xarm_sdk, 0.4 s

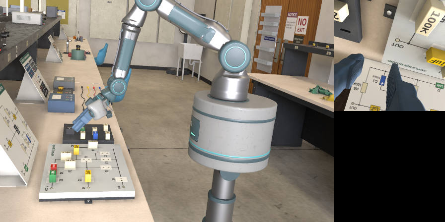R 648 -72 109, 64 7 -76, -11 99 1, 44. Base. Camera 498 1468 597, -14 -96 -24, -99 12 9
arm.set_servo_cartesian([648.3, -72.5, 108.8, 179.6, 40.1, -174.1])
arm.set_gripper_position(412)
base.move(0.0, 0.0, 0.0)

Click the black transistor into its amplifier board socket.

arm.set_servo_cartesian([674.9, -185.7, 99.0, 179.9, 40.4, -174.4])
base.move(0.0, 0.2, 0.0)
